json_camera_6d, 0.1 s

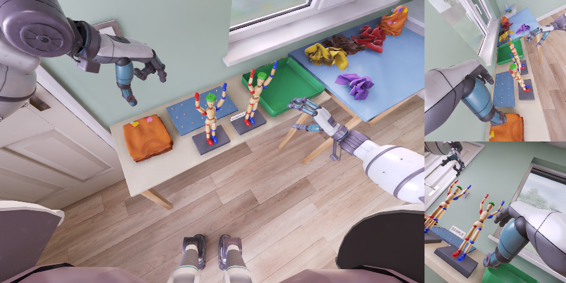R 364 -115 775, -65 -25 72, -38 -71 -59, 100, tips 22 -2 153, 34 118 154, 9 118 154. L -183 -153 497, 0 47 88, -61 70 -38, 63, tips 21 -1 153, 21 -115 155, 8 -54 93. Base. Camera 1518, 0 -47 -88
{"right": {"position": [0.364, -0.115, 0.775], "rotation": [-0.657, 0.662, -0.362, -0.384, -0.706, -0.595], "gripper": 0.100, "thumb": [0.022, -0.002, 0.153], "index": [0.034, 0.118, 0.154], "middle": [0.009, 0.118, 0.154]}, "left": {"position": [-0.183, -0.153, 0.497], "rotation": [0.795, 0.536, -0.284, -0.606, 0.700, -0.377], "gripper": 0.063, "thumb": [0.021, -0.001, 0.153], "index": [0.021, -0.115, 0.155], "middle": [0.008, -0.054, 0.093]}, "base": [0.000, 0.000, 0.000]}

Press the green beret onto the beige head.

{"done": true}
